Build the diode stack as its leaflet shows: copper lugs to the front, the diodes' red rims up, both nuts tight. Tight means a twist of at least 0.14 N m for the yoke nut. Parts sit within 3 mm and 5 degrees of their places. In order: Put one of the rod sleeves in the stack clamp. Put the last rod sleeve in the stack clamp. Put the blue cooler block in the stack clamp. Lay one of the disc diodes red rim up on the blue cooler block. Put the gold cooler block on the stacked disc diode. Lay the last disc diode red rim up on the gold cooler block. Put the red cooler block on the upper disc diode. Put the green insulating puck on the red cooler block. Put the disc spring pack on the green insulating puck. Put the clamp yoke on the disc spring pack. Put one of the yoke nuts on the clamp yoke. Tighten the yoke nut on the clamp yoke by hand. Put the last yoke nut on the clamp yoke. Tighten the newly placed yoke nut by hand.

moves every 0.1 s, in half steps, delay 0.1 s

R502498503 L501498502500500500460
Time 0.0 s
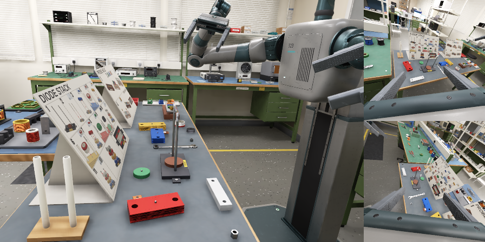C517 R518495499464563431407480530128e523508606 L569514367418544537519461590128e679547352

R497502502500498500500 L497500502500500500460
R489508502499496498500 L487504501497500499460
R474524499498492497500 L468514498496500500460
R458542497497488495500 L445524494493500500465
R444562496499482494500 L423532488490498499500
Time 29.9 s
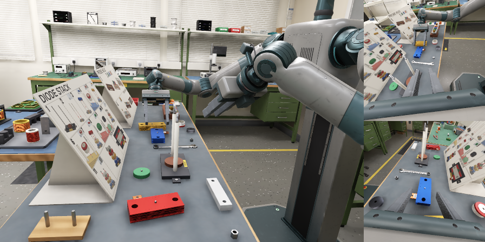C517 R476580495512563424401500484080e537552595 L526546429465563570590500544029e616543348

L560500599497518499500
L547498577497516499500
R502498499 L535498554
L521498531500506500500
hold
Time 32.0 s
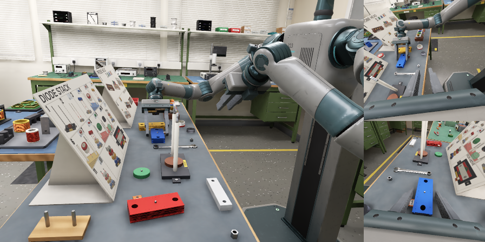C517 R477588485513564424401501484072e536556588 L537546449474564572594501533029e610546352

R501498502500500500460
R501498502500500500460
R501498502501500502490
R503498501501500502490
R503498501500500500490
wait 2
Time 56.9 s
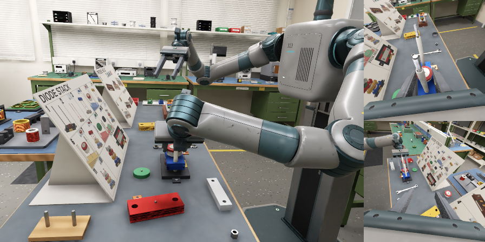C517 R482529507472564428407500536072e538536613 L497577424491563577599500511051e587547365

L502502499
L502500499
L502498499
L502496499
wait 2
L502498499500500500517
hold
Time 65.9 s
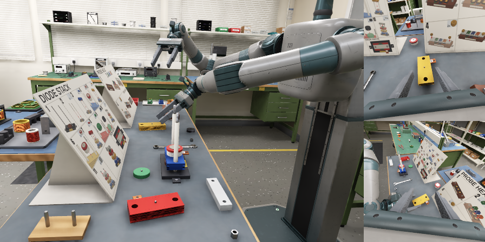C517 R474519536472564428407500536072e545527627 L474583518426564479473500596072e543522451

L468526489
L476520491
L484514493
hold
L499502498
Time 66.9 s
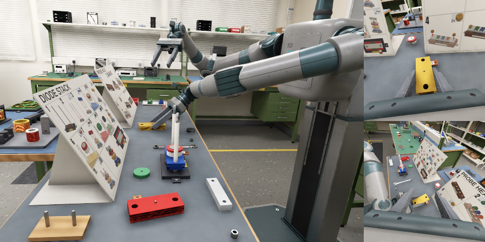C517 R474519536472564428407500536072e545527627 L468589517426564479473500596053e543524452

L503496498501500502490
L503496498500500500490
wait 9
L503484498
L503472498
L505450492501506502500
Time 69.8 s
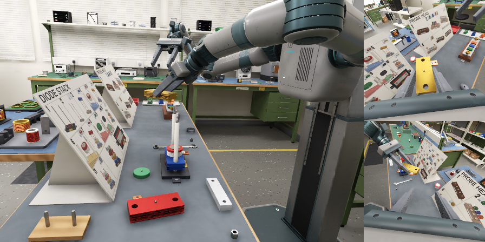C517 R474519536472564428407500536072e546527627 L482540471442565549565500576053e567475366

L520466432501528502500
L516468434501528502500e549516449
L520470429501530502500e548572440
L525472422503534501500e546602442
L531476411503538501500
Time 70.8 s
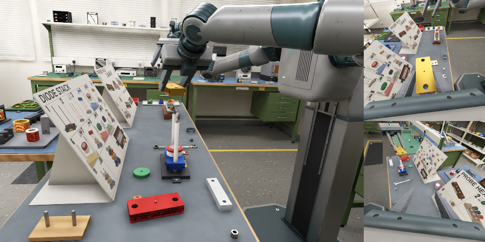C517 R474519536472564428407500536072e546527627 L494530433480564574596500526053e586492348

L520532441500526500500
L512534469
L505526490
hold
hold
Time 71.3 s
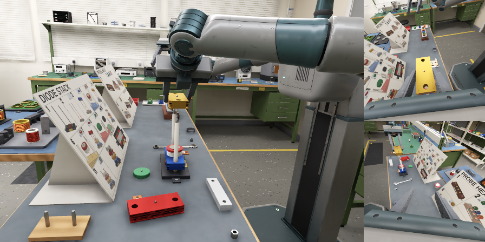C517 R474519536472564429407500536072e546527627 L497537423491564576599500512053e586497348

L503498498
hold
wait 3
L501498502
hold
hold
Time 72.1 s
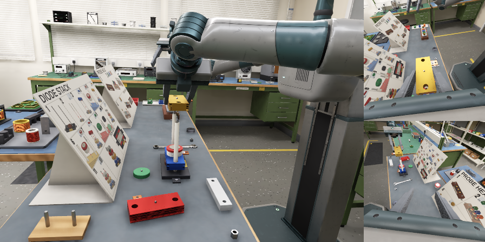C517 R474519536472564429407500536072e546527627 L497538423491564576599500512053e586497348

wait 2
L504498500503500501500
L503502498
L503506498503502501500
L502508499
L503508501
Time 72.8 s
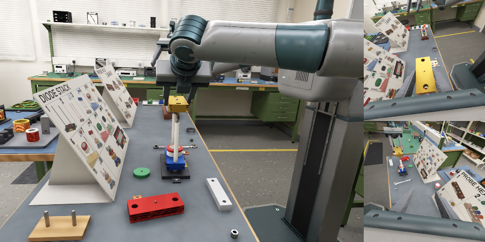C517 R474519536472564429407500536072e546527627 L497539423491563577599500511053e586498349

L503508501
L503508501
L503510501
L503510501
L502510499e499502503
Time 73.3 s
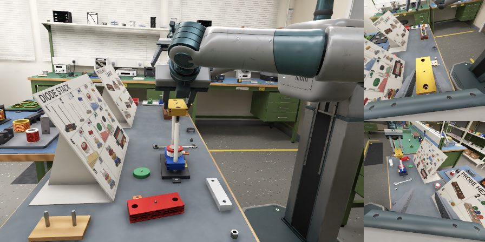C517 R474519536472564429407500536072e546527627 L497542423492563577599500511053e586500349

L502510499
L503510498
L504510500
L503510501
L503508501
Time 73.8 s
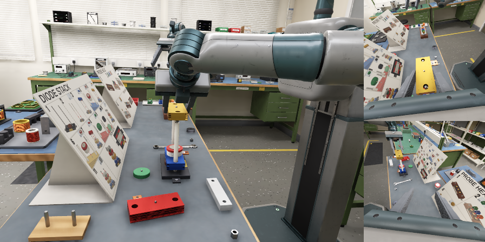C517 R474519536472564429407500536072e546527627 L497545423492563577599500511053e586500349

L503508501
L502506499
L502504499
L502504499
hold
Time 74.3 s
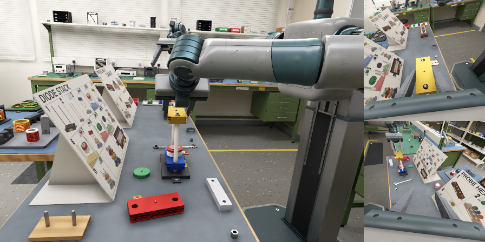C517 R474519536472564429407500536072e546527627 L497547423492563577599500511053e585502349

L504502500
L504502500
hold
hold
L502498499
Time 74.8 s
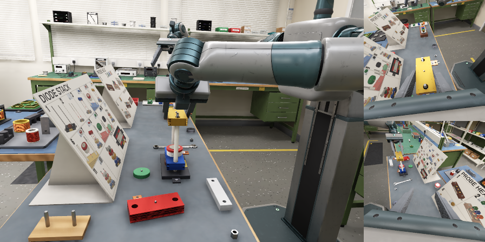C517 R474519536472564429407500536072e546527627 L497548423492563577599500511053e586502349

hold
hold
L503504501
L503516501
L503538501
L502558499
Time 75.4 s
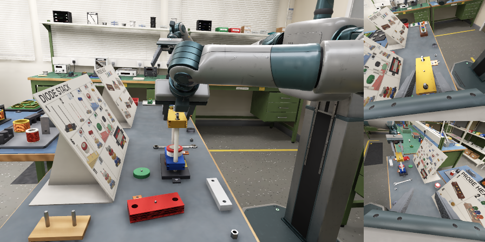C517 R474519536472564429407500536072e546527627 L497552423492563577599500511053e585504349

L502572499
L502576499
L503564501
L504550500e495524508
L503536501e492514507
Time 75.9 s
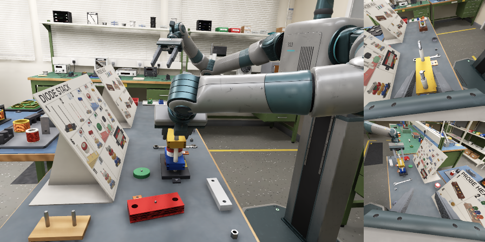C517 R474519536472564429407500536072e546527627 L497568423492563577599500511053e585512351

L503524501
hold
hold
L503498498
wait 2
Re502488508 L502498499
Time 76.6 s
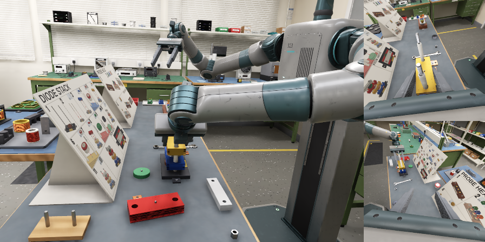C517 R474519536472564428407500536072e546527627 L497571423491563577599500511053e585513351

Re509468523
Re512448532
Re513442534
Re514442531
Re511442526
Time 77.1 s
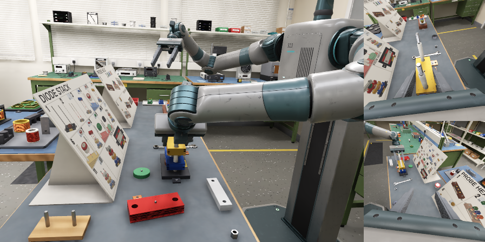C517 R474519536472564429407500536072e549517634 L497571423492563577599500511053e585513351

Re512448523
Re509450518
Re510454517
Re508458514
Re507456512
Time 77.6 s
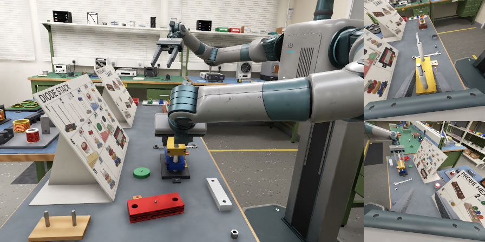C517 R474519536472564429407500536072e552505639 L497571423492563577599500511053e585513351

Re505462509
Re504464507
Re503466505
Re503464505
Re499462503
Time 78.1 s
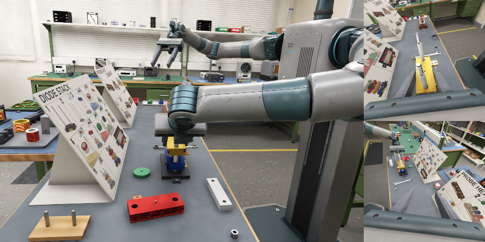C517 R474519536472564429407500536072e553497641 L497571423492563577599500511053e585513351

Re501464502 Le493504504
Re501466502 Le493504504
Re503468501
Re500468500 Le495502503
Re498470497
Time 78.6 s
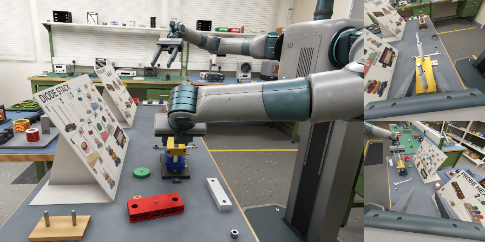C517 R474519536472564428407500536072e555489642 L497571423492563577599500511053e585513351

hold
hold
hold
L502498499500500500517
L503500501
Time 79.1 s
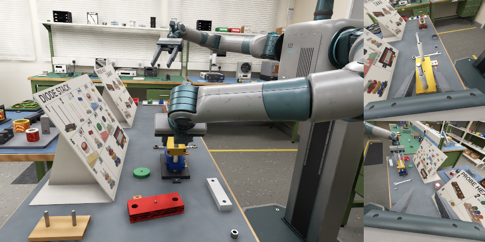C517 R474519536472564429407500536072e555486642 L497571423492563577599500511056e585513351

R503498498500500500506
R500500493500502500500 L504494495
R496506486500506500500e491490494 L503486486
R490516471500514500500e484492489 L505472469
R482526455498524501500e474490481 L508458451
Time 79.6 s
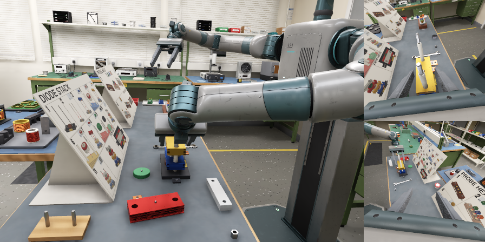C517 R474520535471564429408500538078e554485642 L497570421492563577599500511070e585512351

R477540439498532501500e462496472 L509448438
R477548427499538503500 L511444433
R477554423499540503500 L510446435500496500500
R475560424498542504500e432520441 L515456444498486501500
R473564428497544502500e426536432 L520464453496474500500
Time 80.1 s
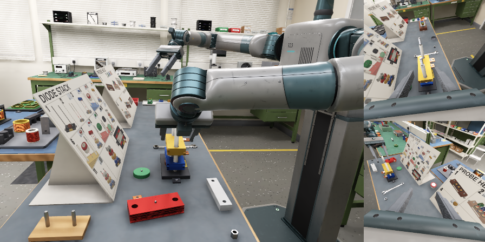C517 R468531521453564439420500561078e543485633 L499559408490563577599500513070e591506346

R468570431495546503500 L527476460495462499500
R460576431496550505500 L533486466493448497500
R452586433496554505500 L538496466492440498500e606468455
R447592436499556505500 L538502466491436496500e603460461
R441596445499556505500 L535506460492434495500
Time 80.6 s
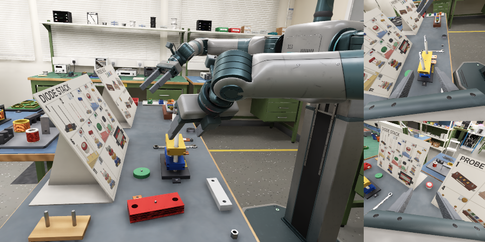C517 R459548505433561458448500585078e525499612 L505556399466568565588500547070e614500335

R437600454499554505500 L527512456494434494500
R425596466498542504500 L517516450494434494500
R413588473499524503500 L506520448496436493500
R409578480e483542429 L494522448496436493500
R414568485 L482522448498434492500
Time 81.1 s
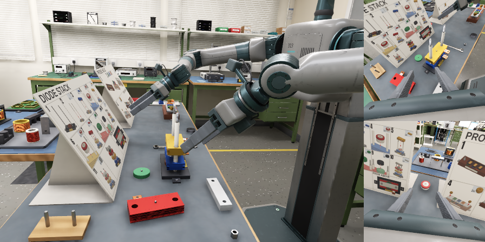C517 R443569495422559480476501597078e517515588 L509560388442573537555500584070e626495332

R431552490 L472520449498434492500
R452538494 L466516451497432490500
R472520500 L462512453497432490500
L460508457498432492500e425504519
L461506458499436491500
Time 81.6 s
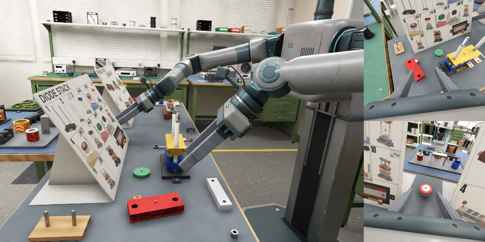C517 R430579492422559481476500597078e515519581 L502564376437578505507500600070e617496334

L464504463500440493500
L472502473500452493500
R501498502 L481500484500464496500
L489498490499480498500
hold
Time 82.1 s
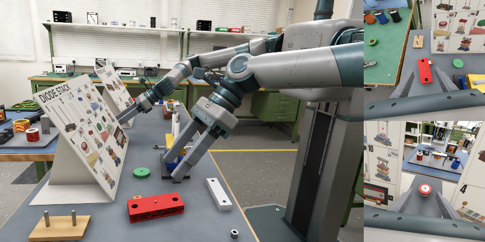C517 R430579492422559481476500597078e515519581 L495566370444581482469499595070e605497338

hold
hold
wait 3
R501498502 L500498504500498500500
hold
hold
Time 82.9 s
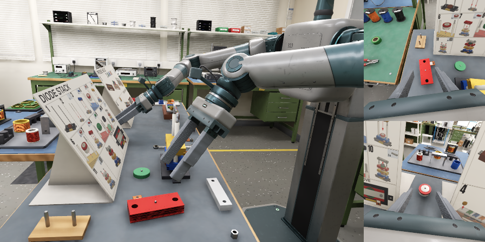C517 R430579492422559481476500597078e515519581 L495566369444581480467500594070e604497339

hold
R495502503500502500494
R487508501
R473520498
R462528495
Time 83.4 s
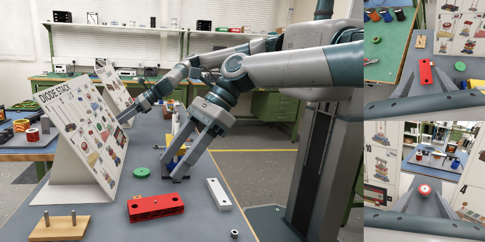C517 R428580492422559481477500597072e515520580 L495566369444581480466500594070e604497339

R459530494
R462526495e494508464
R472520496e495506468
R480512498
R490506499
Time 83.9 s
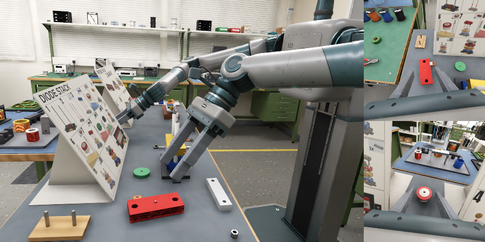C517 R420587490422559482477500597072e514522573 L495566369444581480466500594070e604497339

hold
hold
hold
R503496501500500500460
R503496501500500500460
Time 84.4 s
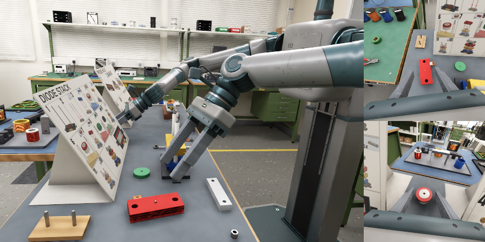C517 R419587490422559481477500597066e514522573 L495566369444581480466500594070e604497339

R501496502500500500460
R501498502500500500490
R501498502500500500490
R501498502500500500490
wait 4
R501486502
R507472503
R520450506
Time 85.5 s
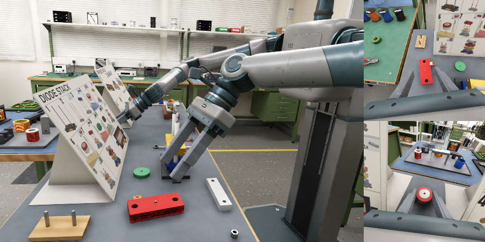C517 R419586490422560482477500597051e514521573 L495566369444581480466500594070e604497339

R538434509
R562424514
R577418519e504460553
R588418522500498500500e506456557
R591418515500496500500e508458551
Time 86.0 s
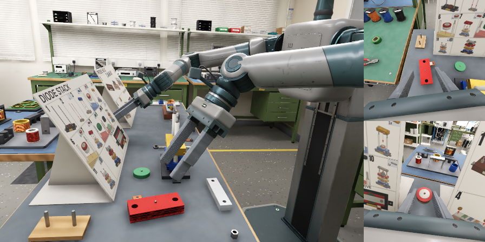C517 R432570493422559481477500597051e515513584 L495566369444581480466500594070e604497339

R595422491500482500500e509460550
R597426463500466500500e508460540
R594428436500452500500e505454532
R590426417500444500500e501452518
R587426408500442500500e497444507
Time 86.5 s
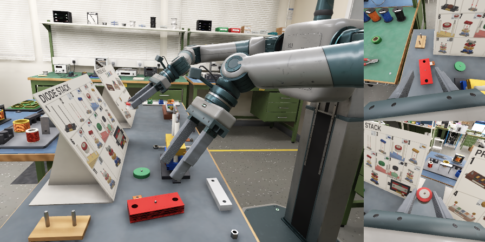C517 R453554485429559462453499588051e517503593 L495566369444581480466500594070e604497339

R584428400500440500500e493446492
R582430396497440499500e491440485
R579430391497440499500
R576432391498440501500
R575436389500440500500e484430442
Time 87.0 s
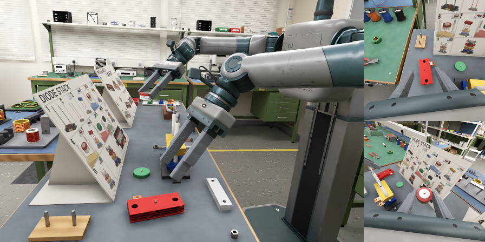C517 R470539462453560435419500559051e515490590 L495566370444581480466500594070e604497339

R576442386500440500500e484424430
R575448384498442501500e485428420
R574456383498442501500e484454412
R574468383497442499500
R576488386497442499500
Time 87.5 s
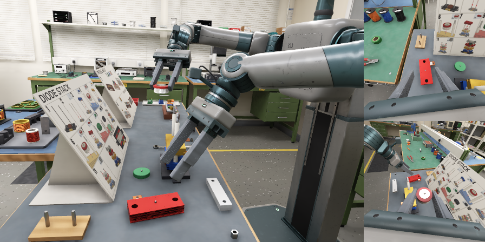C517 R487530436486560422401500517051e511478572 L495566369444581480466500594070e604497339

R573512397497446499500
R556546426497460502500
R533576459497476502500
R515596486
R509602499
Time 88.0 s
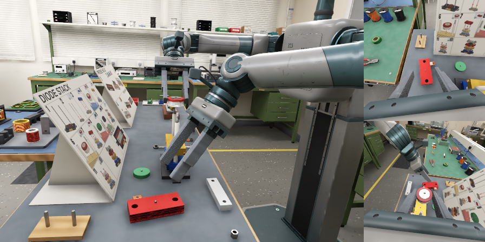C517 R497541420509560420401500489051e509495558 L495566369444581480466500594070e604497339

R505600504500500500500
R504590502
R501570502
R501546502
R502522503e502516496
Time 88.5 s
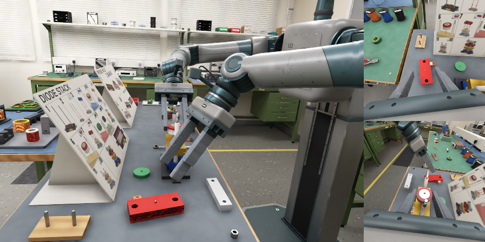C517 R497560420509560420401500489051e509507557 L495566369444581480466500594070e604497339

Re500508493
hold
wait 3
R502494503
hold
hold
